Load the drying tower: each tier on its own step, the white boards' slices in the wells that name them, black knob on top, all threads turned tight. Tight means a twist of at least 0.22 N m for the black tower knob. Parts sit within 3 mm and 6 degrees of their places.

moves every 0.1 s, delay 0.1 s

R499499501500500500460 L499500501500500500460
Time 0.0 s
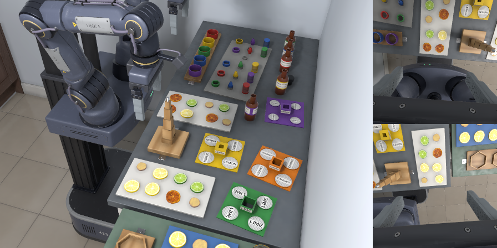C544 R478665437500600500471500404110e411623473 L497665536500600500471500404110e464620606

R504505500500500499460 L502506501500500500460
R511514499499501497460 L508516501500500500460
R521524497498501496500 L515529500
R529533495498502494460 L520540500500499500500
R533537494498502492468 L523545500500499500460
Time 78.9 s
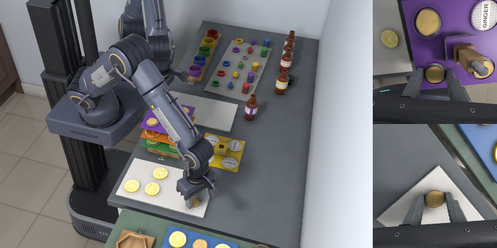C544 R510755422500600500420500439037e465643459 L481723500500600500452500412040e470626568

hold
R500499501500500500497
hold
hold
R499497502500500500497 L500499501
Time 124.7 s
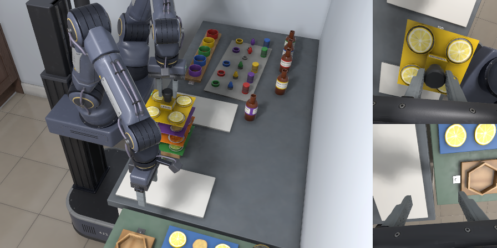C544 R476728413500600500471500404080e440626469 L488701487500600500402500521034e478630564

L499499501500552501500
L499499501499552501500
L499499501500553501500
L499499501500552500500
L499499501500552500500
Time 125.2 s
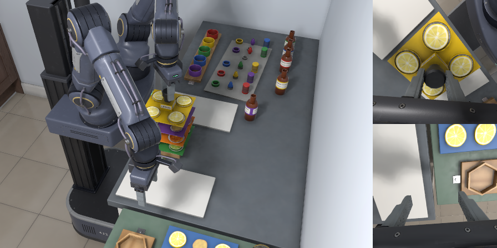C544 R476728413500600500471500404080e440626469 L488701487500600500463500593034e485632565

L499499502500552500500e510506500
L499500502500551500500
L499500502500553500500
L499500502500553500500
L499500502500553500500
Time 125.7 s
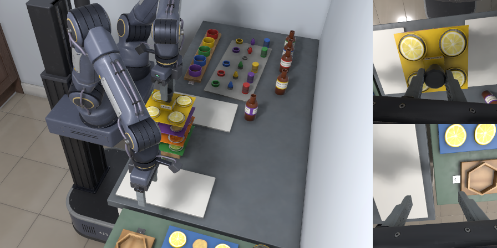C544 R476728413500600500471500404080e440627469 L488701487500600500556500583034e492636566

L499500502500552500500
L499500502500553500500
L500500502500540500511
L500499502500519500500
L500499502500505500500
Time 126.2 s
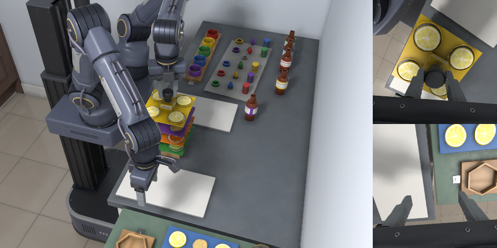C544 R476728413500600500471500404080e440627469 L488701487500600500599500512034e498640565

hold
hold
L499499501
hold
hold
hold
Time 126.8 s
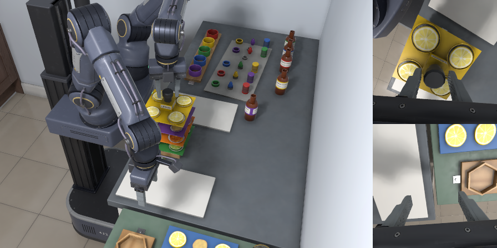C544 R476728413500600500471500404080e440627469 L488701487500600500599500511045e498640565

L499500501500477500500
L499500501500455500500
L499499502500447500500
L499499502500446500500
L500499501500447500500
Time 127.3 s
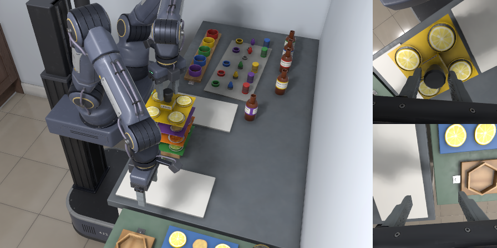C544 R476728413500600500471500404080e440627469 L488701487500600500574500567045e495638565

L499499501500447500500
L499499501500446500500
L499499501500446500500
L499499501500447500500
L499499502500446500500
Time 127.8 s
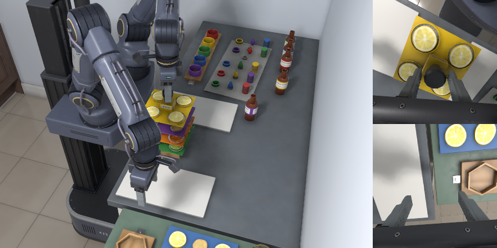C544 R476728413500600500471500404080e440627469 L488701487500600500483500598045e488634565

L500499502500447500500
L500499501501447500500
L499499501501447500500
L499499501500447500500
L499499501500446500500
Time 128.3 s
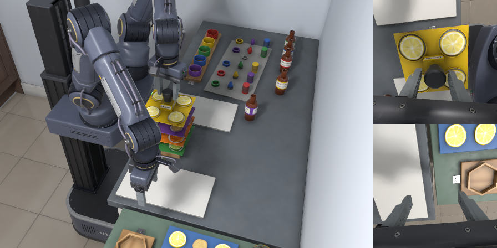C544 R476728413500600500471500404080e440627469 L488701487500600500408499538045e480631564

L499500502500446500500
L499500501500448500500
L499499501500446500500
L499499501500447500500
L500499502500446500500
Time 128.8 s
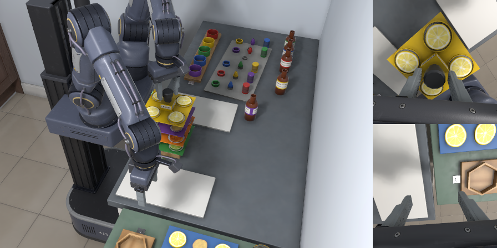C544 R476728413500600500471500404080e440627469 L488701487500600500418500442045e473629563

L500499502500446500500
L499499501500447500500
L499500501500447500500
L499499501500447500500
L499499502500446500500
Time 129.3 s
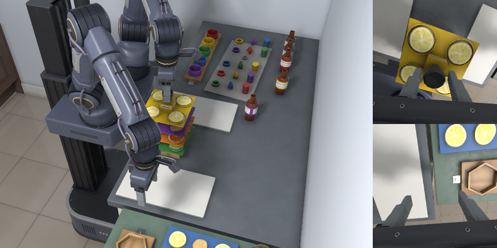C544 R476728413500600500471500404080e440627469 L488701487500600500505500400045e466627562

L499499501500450500500
L499500501500469500500
hold
L500499502
L500499502500500500483
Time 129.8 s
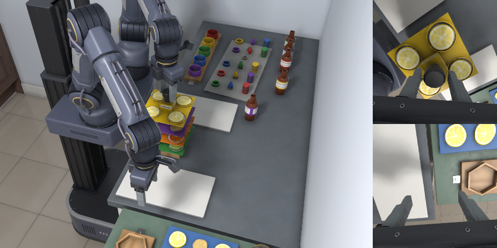C544 R476728413500600500471500404080e440627469 L488701487500600500559500419045e461627560

hold
hold
hold
hold
hold
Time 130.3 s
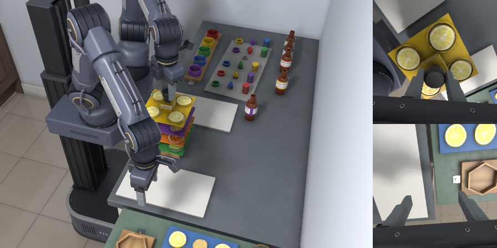C544 R476728413500600500471500404080e440627469 L488701487500600500559500419035e461627560

L500499501500504500500
L499499501500522500500
L499499501499542500490
L499500501499552500500
L499500501500555500500
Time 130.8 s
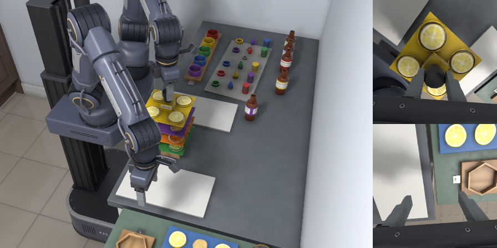C544 R476728413500600500471500404080e440627469 L488701487500600500521500402035e463627561

L500500501499554500500
L500500501499554500500
L499500501499554500500e511501502
L499500501499553500500
L499500501499554500500
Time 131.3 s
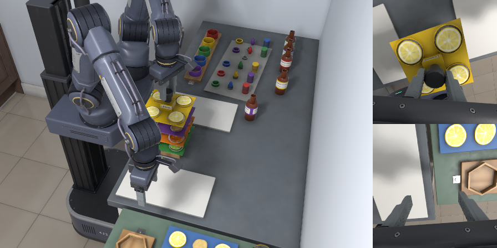C544 R476728413500600500471500404080e440627469 L488701487500600500428500430034e471628563

L499500501499554500500
L499500501499553500500
L499500501499554500500
L499500501499553501500
L499500501500554501500
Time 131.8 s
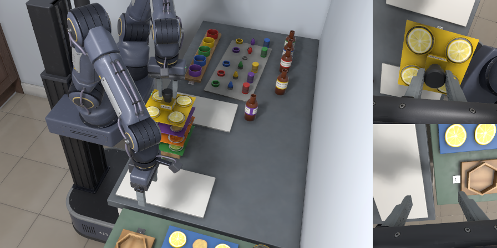C544 R476728413500600500471500404080e440626469 L488701487500600500403500523034e478629564

L499500501500554500500
L499500501500554501500
L499500501500554501500
L499500501500554501500
L500500501500554501500
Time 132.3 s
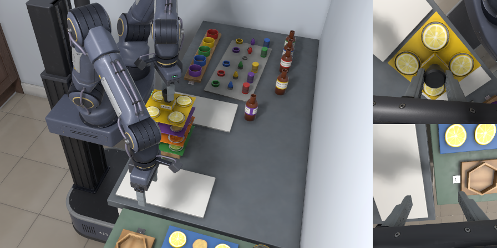C544 R476728413500600500471500404080e440626469 L488701487500600500468500595034e485632565

L500500501500553500500
L500500501500553500500
L500500501500553500500
L500500501500553500500
L500500501500553500500
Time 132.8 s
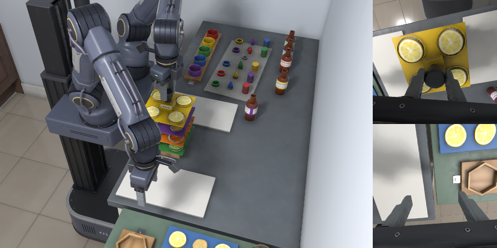C544 R476728413500600500471500404080e440626469 L488701487500600500563500577034e492636565

L500500501500553500500
L500500501500551500511
L500500501500531500500
L500499501500511500500
hold
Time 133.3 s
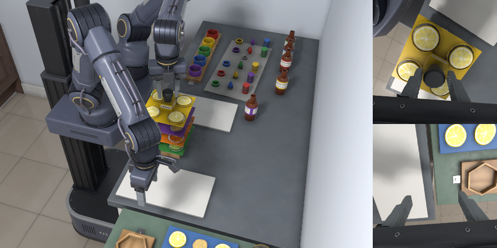C544 R476728413500600500471500404080e440626469 L488701487500600500599500511045e498640565

L498499502
hold
hold
hold
L499500501500478500500
L499500501500455500500
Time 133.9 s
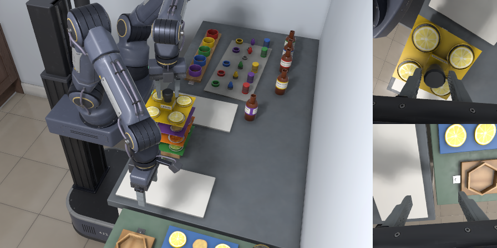C544 R476728413500600500471500404080e440626469 L488701487500600500599500511045e498640565

L499499501500446500500
L500499502500447500500
L500499502500446500500
L499499501500447500500
L499499501500447500500
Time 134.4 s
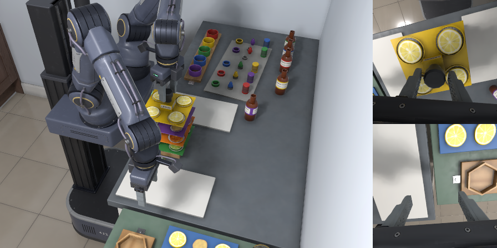C544 R476728413500600500471500404080e440626469 L488701487500600500550500586045e492636566

L499499501500446500500
L499499502500447500500
L499499502501447500500
L499499501501446500500
L499499501500446500500
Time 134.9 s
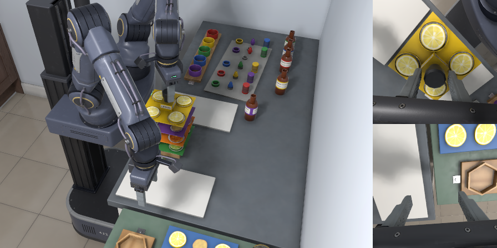C544 R476728413500600500471500404080e440626469 L488701487499600500455499589045e485632565

L500499501500447499500
L500500501500447500500
L499500501500446500500
L499499502500447500500
L499499502500447500500
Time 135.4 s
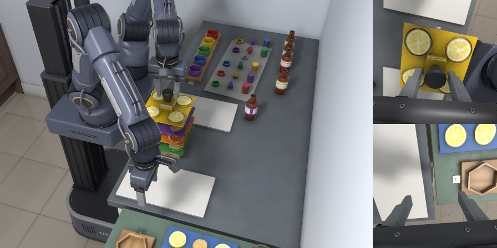C544 R476728413500600500471500404080e440626469 L488701487500600500400500509045e478629564

L499499501500447500500
L499499501500446500500
L499500501500446500500
L500500502500447500500
L500499502500447500500
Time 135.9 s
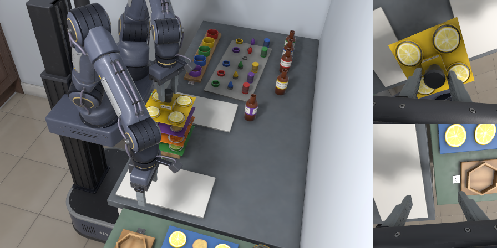C544 R476728413500600500471500404080e440626469 L488701487500600500439500420045e470628563

L499499501500446500500
L499499501500447500500
L499500501500446500500
L499500501500451500500
L499499502500470500500
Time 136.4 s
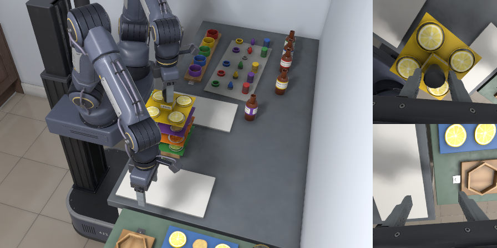C544 R476728413500600500471500404080e440626469 L488701487500600500535500406045e463627560

L500499502500489500500
hold
L499499501500500500483
L499499501
hold
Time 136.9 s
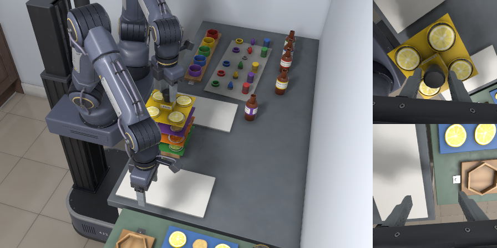C544 R476728413500600500471500404080e440626469 L488701487500600500559500419045e461627559

hold
hold
hold
L500499501499504500500
L500500501499522500500
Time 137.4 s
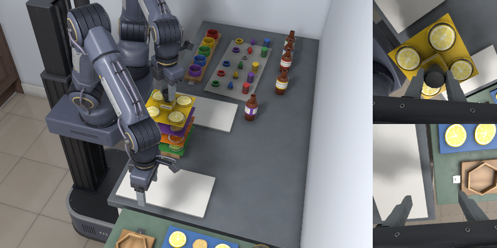C544 R476728413500600500471500404080e440626469 L488701487500600500558500419035e461627559

L500500501499542500490
L500500501499552500500
L500500501499553499500
L500500501499553500500
L500500501499553500500
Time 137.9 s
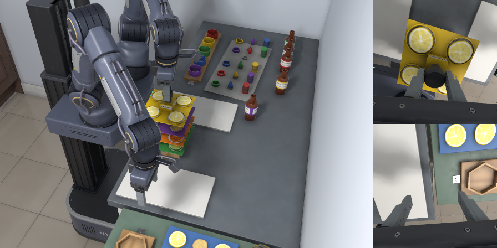C544 R476728413500600500471500404080e440627469 L488701487500600500481500402035e467627561

L500500501499554500500e510502503
L500500501499554500500
L499500501499553500500
L499500501499553500500
L499500501499554500500
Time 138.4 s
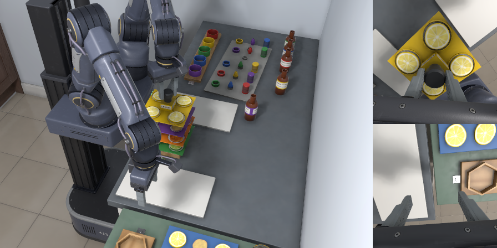C544 R476728413500600500471500404080e440627469 L488701487500600501407500463035e473629563

L499500501499554501500
L499500501499554501500
L499500501499554501500
L499500501500553501500
L499500501500554501500
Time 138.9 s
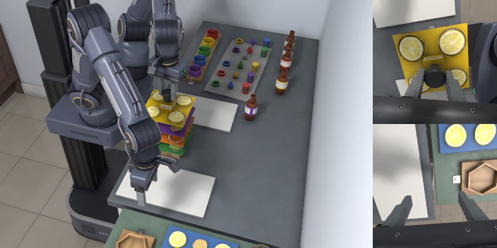C544 R476728413500600500471500404080e440627469 L488702487500600500419500559035e481631565

L499500501500554501500
L499500501500554501500
L499500501500553501500
L499500501500553500500
L499500501500553500500
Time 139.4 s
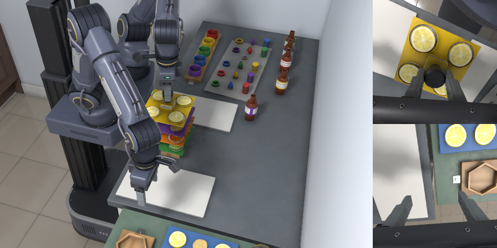C544 R476728413500600500471500404080e440627469 L488702487500600500508500600035e488634565

L499500501500553500500
L499500501500554500500
L499500501500553500500
L499500502500554500500
L499500502500550500510
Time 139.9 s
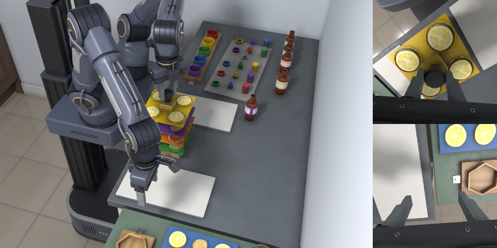C544 R476728413500600500471500404080e440627469 L488702487500600500588500547035e495638565

L499500502500532500500
L499499502500511500500
hold
hold
L500500501
hold
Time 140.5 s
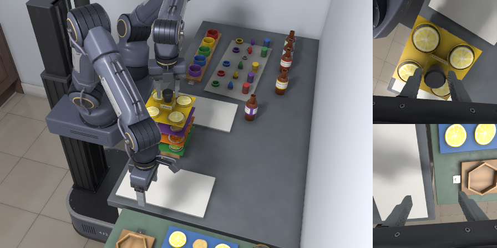C544 R476728413500600500471500404080e440627469 L488702487500600500599500510045e498641565

hold
L499499501
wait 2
L499499501500477500500
L499499501500455500500
L499499502500448500500
L500499502500447500500
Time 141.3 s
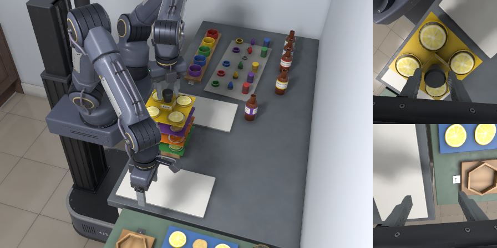C544 R476728413500600500471500404080e440627469 L488702487500600500591500542045e496639565

L500499501500446500500
L499499501500446500500
L499500501500446500500
L499499502500447500500
L499499502500447500500
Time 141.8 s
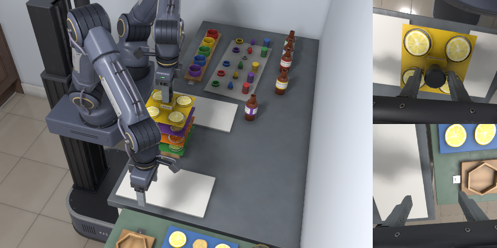C544 R476728413500600500471500404080e440627469 L488702487500600500512500599045e489634565

L499500501500447500500
L499499501501447500500
L499499501501447500500
L499499501500446500500
L499499501500447500500
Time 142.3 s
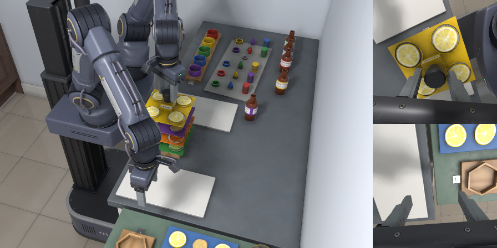C544 R476728413500600500471500404080e440627469 L488702487499600500423499564045e482631565

L500499502500447500500
L500500502500447500500
L499500501500447500500
L499499501500446500500
L499499501500446500500
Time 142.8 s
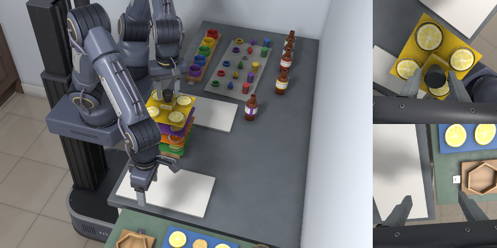C544 R476728413500600500471500404080e440627469 L488702487500600500405500469045e475629564

L499499502500447500500
L500499502501447500500
L500499501500447500500
L499500501500446500500
L499500502500447500500
